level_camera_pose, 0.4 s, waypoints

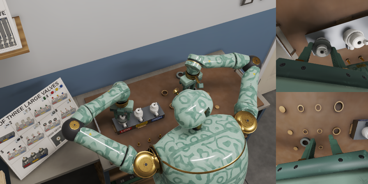R 271 1204 990, -1 100 0, -83 0 -56, 39. L -72 1254 856, 0 100 0, 99 0 -11, 52. Base. Camera 1348, 0 78 63, 100 -1 0
R568801498499600500417500444039 L482813464500600500599500489052 B500500500

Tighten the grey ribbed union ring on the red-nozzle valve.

L482814464500600500557500418042
